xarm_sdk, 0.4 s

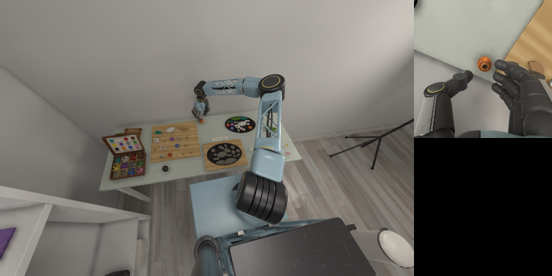R 816 70 92, 5 3 -100, -37 93 1, 43, tips 0 -34 176, 30 32 178, 0 32 178, -30 33 178. Base. Head -12 57. Camera 9 189 988, 53 -11 -84, -20 -98 0
arm.set_servo_cartesian([816.1, 70.4, 92.5, 179.6, 3.0, -158.3])
arm.set_gripper_position(242)
arm.move_thumb(0.0, -34.3, 175.8)
arm.move_index(30.3, 32.4, 177.6)
arm.move_middle(0.0, 32.3, 177.8)
arm.move_ring(-30.3, 32.9, 178.4)
base.move(0.0, 0.0, 0.0)
head.move(-11.7, 57.2)

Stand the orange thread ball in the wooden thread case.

arm.set_servo_cartesian([813.5, 73.7, 65.2, 179.7, 3.0, -158.3])
arm.set_gripper_position(245)
arm.move_thumb(0.0, -33.8, 175.7)
arm.move_index(30.3, 32.5, 177.6)
arm.move_middle(0.0, 32.4, 177.8)
arm.move_ring(-30.3, 32.3, 177.9)
